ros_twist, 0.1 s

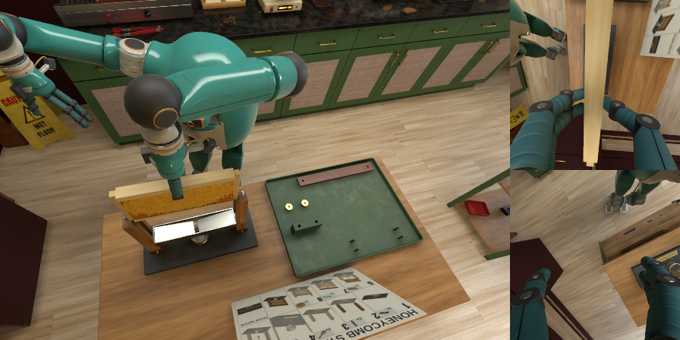R 344 -306 1207, 0 0 -100, 0 100 0, 126, tips 0 -75 146, 12 74 147, -12 74 147. L 506 105 1267, 0 -8 -100, 90 44 -4, 19, tips 0 17 145, 12 -19 147, -12 -20 146. Base. Camera 732 289 1742, -53 -5 -85, -18 98 6

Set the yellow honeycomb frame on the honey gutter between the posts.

right_twist: {linear: {x: 0.000, y: 0.000, z: 0.000}, angular: {x: 0.00, y: 0.00, z: 0.00}}
right_gripper: {position: 0.126}
right_thumb: {thumb_x: 0.000, thumb_y: 0.000, thumb_z: 0.000}
right_index: {index_x: 0.000, index_y: 0.000, index_z: 0.000}
right_middle: {middle_x: 0.000, middle_y: 0.000, middle_z: 0.000}
left_twist: {linear: {x: -0.009, y: 0.016, z: -0.018}, angular: {x: 0.00, y: 0.00, z: 0.00}}
left_gripper: {position: 0.004}
left_thumb: {thumb_x: 0.000, thumb_y: 0.000, thumb_z: 0.000}
left_index: {index_x: 0.000, index_y: 0.000, index_z: 0.000}
left_middle: {middle_x: 0.000, middle_y: 0.000, middle_z: 0.000}
cmd_vel: {linear: {x: 0.000, y: 0.000}, angular: {z: 0.00}}
